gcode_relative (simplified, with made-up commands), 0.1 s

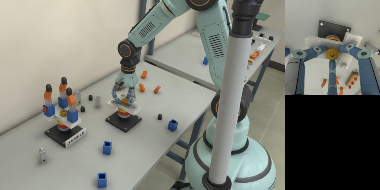R 383 50 918, 0 0 -100, 95 -30 0, 39, tips 0 -28 147, 24 14 147, -24 14 146. Base. Camera -167 821 1609, 43 -70 -57, -81 -58 11

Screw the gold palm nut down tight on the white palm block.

G91 G1 X0.0 Y0.0 Z0.0 A0.0 B0.0 C12.4 S39.6
